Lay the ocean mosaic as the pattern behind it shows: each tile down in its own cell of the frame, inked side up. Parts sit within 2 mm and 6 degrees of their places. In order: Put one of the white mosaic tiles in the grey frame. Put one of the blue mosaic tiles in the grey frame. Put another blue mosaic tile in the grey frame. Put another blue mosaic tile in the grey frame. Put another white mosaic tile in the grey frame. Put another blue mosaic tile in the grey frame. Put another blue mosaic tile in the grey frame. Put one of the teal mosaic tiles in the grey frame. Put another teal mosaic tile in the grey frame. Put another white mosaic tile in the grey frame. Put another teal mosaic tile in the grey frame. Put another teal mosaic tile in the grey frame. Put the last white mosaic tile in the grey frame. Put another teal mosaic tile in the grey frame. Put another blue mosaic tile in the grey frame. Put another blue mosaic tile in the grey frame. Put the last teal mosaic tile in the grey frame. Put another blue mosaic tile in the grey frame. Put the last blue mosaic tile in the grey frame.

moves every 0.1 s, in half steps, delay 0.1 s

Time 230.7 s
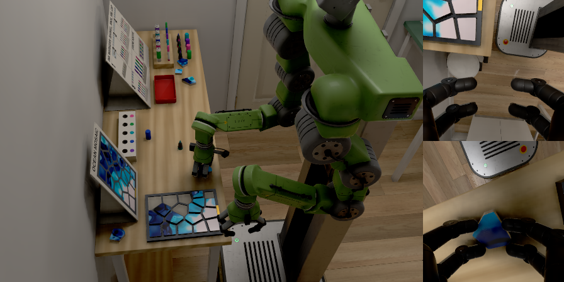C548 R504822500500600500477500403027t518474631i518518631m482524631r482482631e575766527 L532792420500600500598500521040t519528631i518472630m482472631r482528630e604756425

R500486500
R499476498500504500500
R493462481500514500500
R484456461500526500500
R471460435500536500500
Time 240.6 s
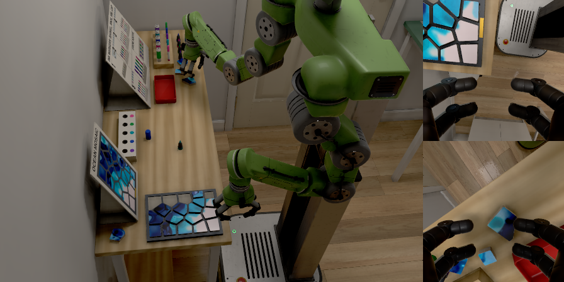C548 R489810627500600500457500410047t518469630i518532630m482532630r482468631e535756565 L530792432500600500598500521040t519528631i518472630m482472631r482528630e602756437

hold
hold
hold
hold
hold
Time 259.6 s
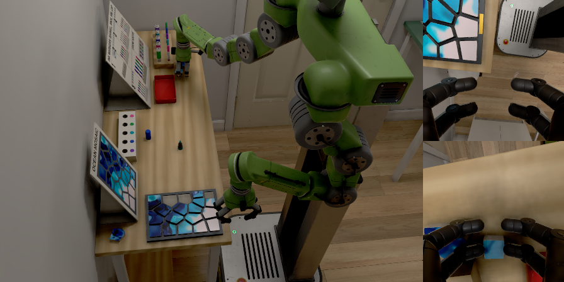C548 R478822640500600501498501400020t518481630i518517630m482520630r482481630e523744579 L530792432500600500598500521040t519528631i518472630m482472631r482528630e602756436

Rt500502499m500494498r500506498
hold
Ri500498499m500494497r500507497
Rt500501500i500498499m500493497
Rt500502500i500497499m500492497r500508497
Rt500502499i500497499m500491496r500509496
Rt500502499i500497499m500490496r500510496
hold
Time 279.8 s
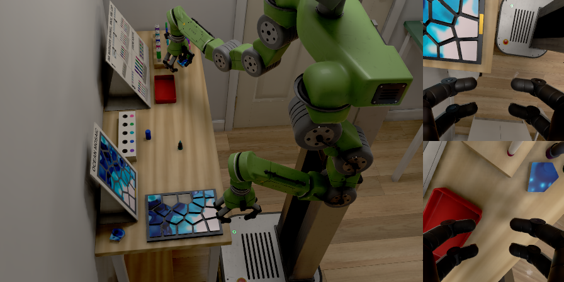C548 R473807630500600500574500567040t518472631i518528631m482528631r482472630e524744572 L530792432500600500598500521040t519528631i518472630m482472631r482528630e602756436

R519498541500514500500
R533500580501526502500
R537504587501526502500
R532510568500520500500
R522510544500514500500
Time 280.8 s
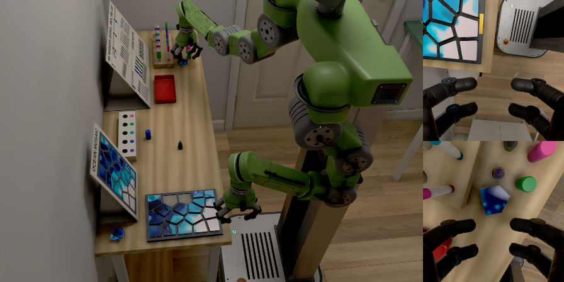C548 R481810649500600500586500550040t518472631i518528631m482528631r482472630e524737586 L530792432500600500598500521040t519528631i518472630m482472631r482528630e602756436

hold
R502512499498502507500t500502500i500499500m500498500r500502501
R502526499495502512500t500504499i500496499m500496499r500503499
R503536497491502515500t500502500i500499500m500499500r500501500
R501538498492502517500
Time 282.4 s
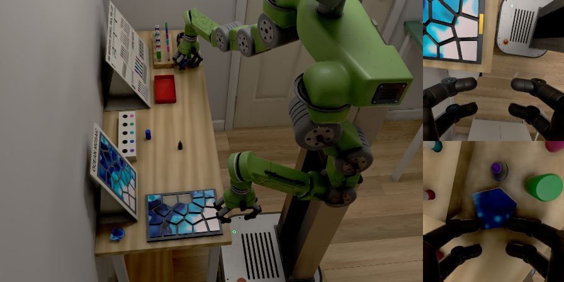C548 R481822649489599494587513548028t518478631i518522631m482522631r482478630e525736590 L530792432500600500598500521040t519528631i518472630m482472631r482528630e602756436

Rt500499500i500497499m500497499r500503499
Rt500501498i500493497m500494497r500505497
Rt500501499i500494498m500495498r500504499
Rt500503499i500495498m500496499r500504499
R501498498t500501501i500503501m500503502r500497502
Ri500504502
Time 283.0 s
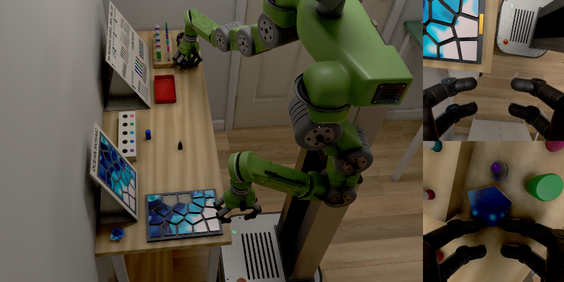C548 R481822649489599494587513548020t518480629i518516629m482516629r482484629e525736590 L530792432500600500598500521040t519528631i518472630m482472631r482528630e602756436

Rt500497501i500506502m500506502r500494502
Rt500491502i500509501m500510501r500491501
Rt500486501i500511500m500512500r500489500
R498500499501494498500t500486501i500509500
R493504498503488495500t500489501
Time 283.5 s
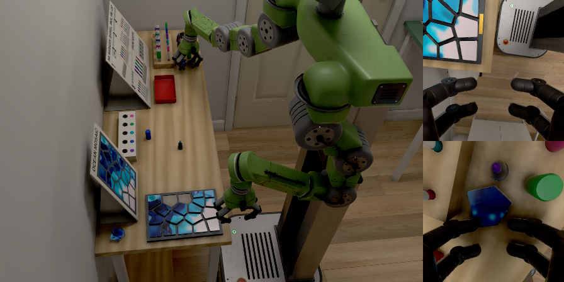C548 R481822649489599494586513549042t518470631i518528631m482528631r482472631e525735590 L530792432500600500598500521040t519528631i518472630m482472631r482528630e602756436

R493504498501490496500e485472512
R499504498t500498500
R504500501t500505499
R507498502t500507499
R507498504t500506499
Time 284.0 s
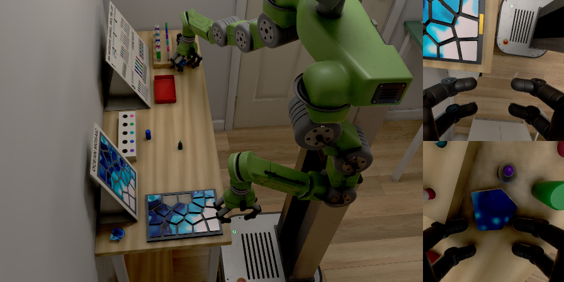C548 R480823650492599494584510554050t518465631i518531630m482531631r482469630e522731592 L530792432500600500598500521040t519528631i518472630m482472631r482528630e602756436

R508496506502500501500t500504499
R508496506
R505498505
hold
R502498499
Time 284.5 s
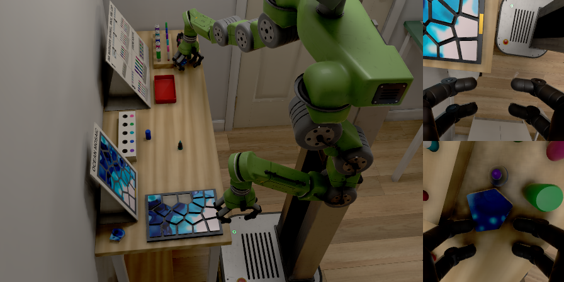C548 R481823651491599495584510554046t518470630i518531631m482531630r482469630e523731593 L530792432500600500598500521040t519528631i518472630m482472631r482528630e602756436

Rt500499500
hold
Rt500499501
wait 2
R503498495t500499500
hold
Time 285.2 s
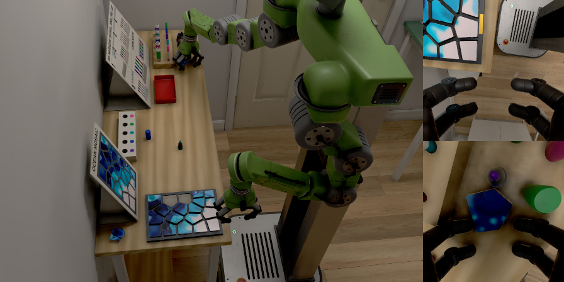C548 R482823651491599495584510554047t518469631i518531631m482531630r482469630e523731593 L530792432500600500598500521040t519528631i518472630m482472631r482528630e602756436

hold
hold
R503496495t500502500i500497500m500497500r500503500
R504496493t500508500i500495500m500492500r500505500
R502498493t500510500i500495500m500495500
R499498496t500505500i500495500m500495500r500505500
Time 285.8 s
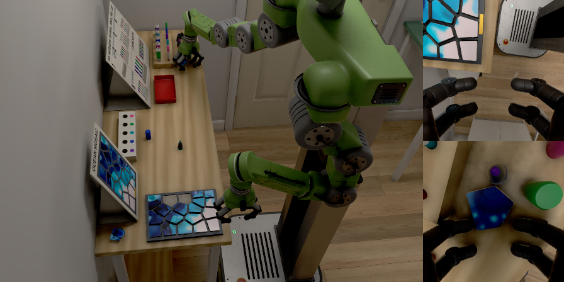C548 R482823650491599495584510554039t518473631i518528631m482527630r482472630e524733591 L530792432500600500598500521040t519528631i518472630m482472631r482528630e602756436

Rt500502500i500495500m500495500r500505500
Rt500501500i500495500m500496500r500505500
Ri500497500
Rt500498500r500501500
Rt500500498i500496498m500496498r500503498
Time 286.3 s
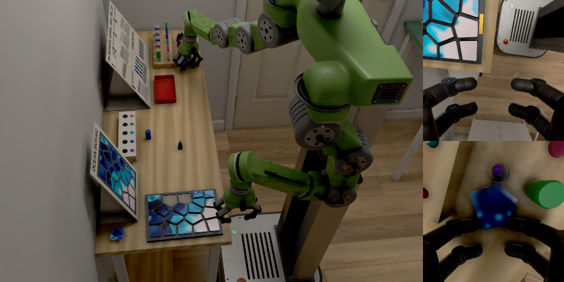C548 R481823650491599495584510554030t518476631i518522631m482521630r482478630e524733591 L530792432500600500598500521040t519528631i518472630m482472631r482528630e602756436

Rt500500499i500497499m500498499r500502499
Rt500502499i500496499m500496499r500503499
R503498495t500503500
R504498493499500498500r500502500
R506498490i500497499r500502500
R506496490t500503499i500496499m500499500
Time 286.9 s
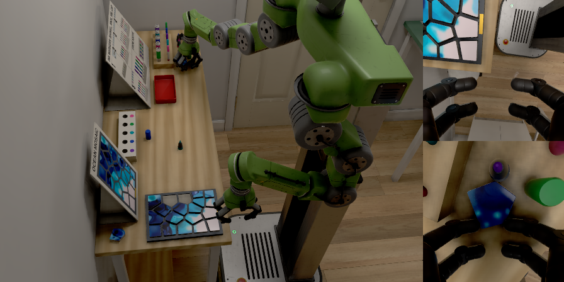C548 R482823650492600495584510554025t518478630i518519630m482517629r482482629e524734590 L530792432500600500598500521040t519528631i518472630m482472631r482528630e602756436

R509498485i500499500m500501501r500500501
R511496480t500500501i500504501m500505502r500496502
R502498499t500499501i500504501
Rm500503501
hold
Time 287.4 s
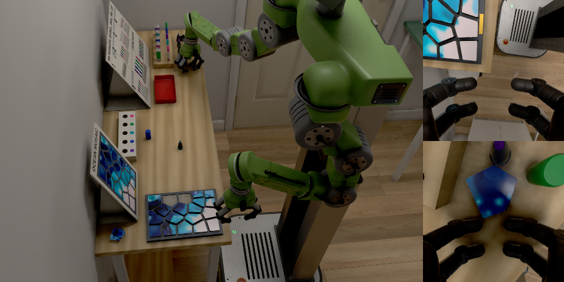C548 R483823648492600495584510554025t518479630i518520630m482521631r482480631e525736589 L530792432500600500598500521040t519528631i518472630m482472631r482528630e602756436

hold
hold
R501496498
R501496498502500501500t500494501i500506501m500506500r500494500
R497498505502496499500t500491501i500509501m500509500r500491500
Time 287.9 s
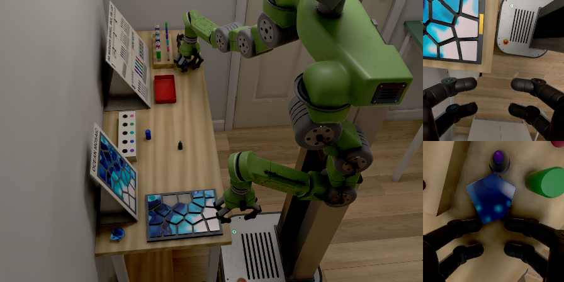C548 R483823648492600495584510554026t518479630i518521630m482521631r482479631e525737588 L530792432500600500598500521040t519528631i518472630m482472631r482528630e602756436

R493500514503492497500t500493500
R489498521505492495500i500504500m500504500
R491500515503492495500
R496496507503494497500
hold
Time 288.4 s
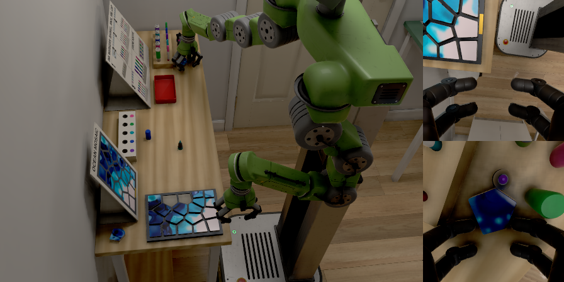C548 R481824652495600497580506559042t518471631i518529631m482529631r482470631e519724596 L530792432500600500598500521040t519528631i518472630m482472631r482528630e602756436

R501496498t500499500
hold
Rt500498500
hold
hold
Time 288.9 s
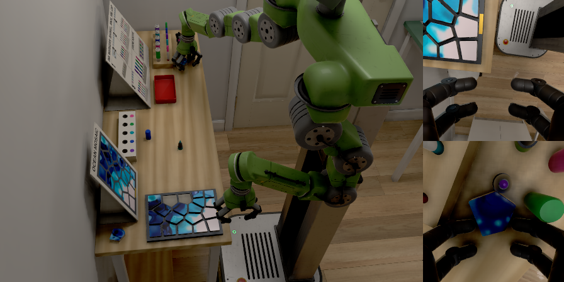C548 R481823653496600498580505559042t518471630i518529631m482529631r482470631e519725596 L530792432500600500598500521040t519528631i518472630m482472631r482528630e602756436

Rt500498501
R501496496499500498500
R503496495499498498500t500502501i500497500m500497500r500503500e495490503
Rt500505500i500495500m500495500r500505500
R503498495t500505500i500495500m500495500r500505500
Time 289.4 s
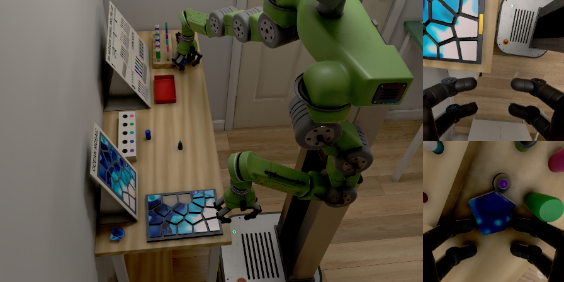C548 R481823652496600497580505560040t518472631i518528631m482528631r482471631e519723596 L530792432500600500598500521040t519528631i518472630m482472631r482528630e602756436

Rt500504500i500496500m500496500r500505500
Rt500500499i500499500
Rt500499499i500496499m500497499r500503499
Rt500500498i500495497m500496498r500503498
Rt500501499r500503498
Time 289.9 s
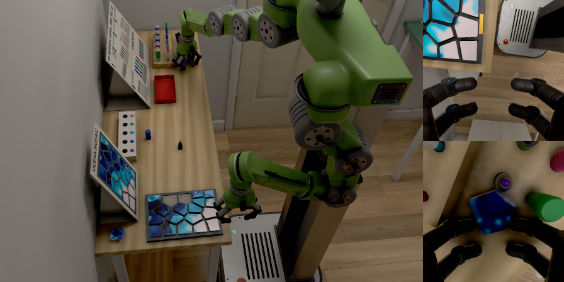C548 R481823652497600497580504560034t518474630i518524631m482522630r482478630e519723596 L530792432500600500598500521040t519528631i518472630m482472631r482528630e602756436

Rt500504499i500494498m500496499r500504498
Rt500505499r500504499e506522490
R505498495m500497500
R508498490t500504499i500495499
R509496487t500503500i500496500m500500501r500500501
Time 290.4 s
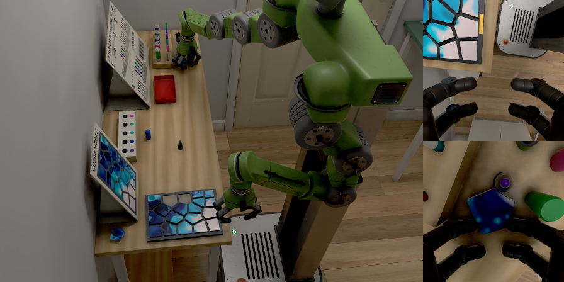C548 R481823652497600497580504560031t518475630i518522630m482517629r482483628e521730593 L530792432500600500598500521040t519528631i518472630m482472631r482528630e602756436

R510498483r500499501e517546471
R513498480t500502499m500501500e519546470
R517498477i500497499m500502500r500498501e521546468
R521498476t500501499e522544467
R524498473i500498499m500502501r500498501e522542467
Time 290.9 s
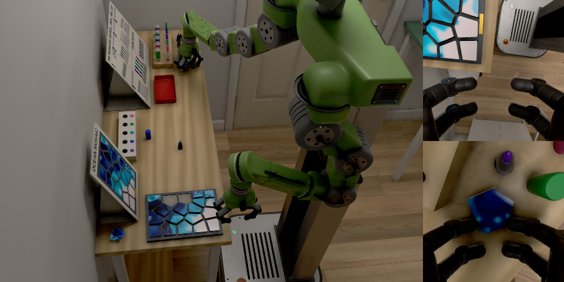C548 R484823648496600498580504560030t518476630i518522631m482518629r482481630e527743584 L530792432500600500598500521040t519528631i518472630m482472631r482528630e602756436

R527500468t500502500i500497499m500500501r500500501e524538465
R525500471t500501501i500502500m500504501r500497501e521532468
R500498500500500500500
hold
Rm500501500
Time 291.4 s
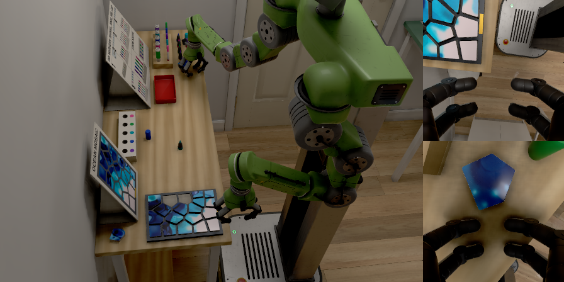C548 R487823644496600498580504560028t518477631i518522630m482522631r482478631e529747581 L530792432500600500598500521040t519528631i518472630m482472631r482528630e602756436

hold
hold
Ri500501500r500499500
Rt500494500i500507500m500506500r500493500
R495498505t500491500i500510500m500509500r500490500
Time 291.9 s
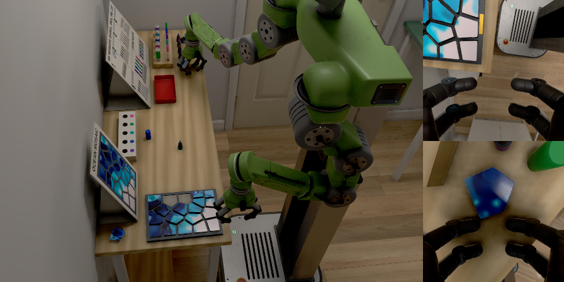C548 R487823644496600498580504560030t518477631i518523630m482523631r482477631e529747581 L530792432500600500598500521040t519528631i518472630m482472631r482528630e602756436

R487500514t500492500
R483500521501500498500
R485500521
R484498519502502499500
R487498514
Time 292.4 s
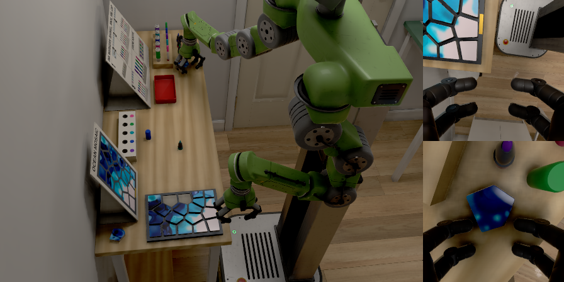C548 R483824649498600498580503560048t518468631i518532630m482532631r482468631e524739588 L530792432500600500598500521040t519528631i518472630m482472631r482528630e602756436

R492496508
R495496503
R498498501
hold
hold
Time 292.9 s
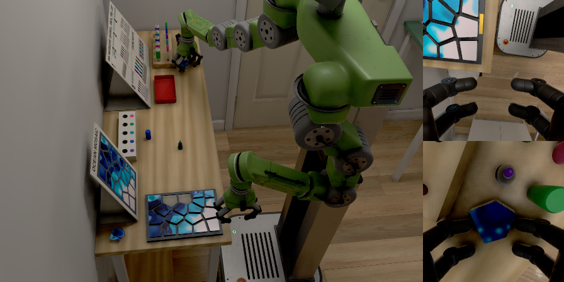C548 R481823651498600498580503559048t518468631i518532630m482532631r482468631e522734590 L530792432500600500598500521040t519528631i518472630m482472631r482528630e602756436

Rt500502500i500497500m500497500r500503500
Rt500505500i500495500m500495500r500505500
Rm500495500
Rt500505500i500495500m500495500r500505500
Rt500500499i500501500m500495500r500505500
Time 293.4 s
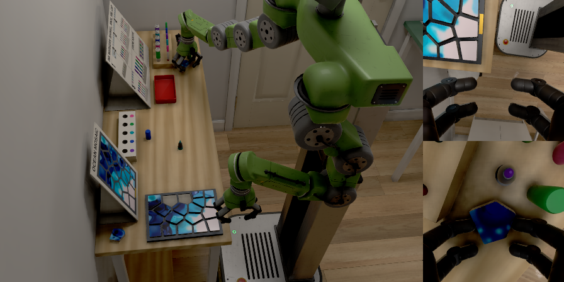C548 R481824651497600498580503559041t518472631i518529631m482526631r482473631e522735590 L530792432500600500598500521040t519528631i518472630m482472631r482528630e602756436

R503498497t500502499i500497499m500498499r500503499
R507498494t500504498i500493498m500496498r500505498
R510498489t500506498i500490497m500494497r500506497
R514496484i500491497
R520498474t500508498i500490497m500495499r500505499
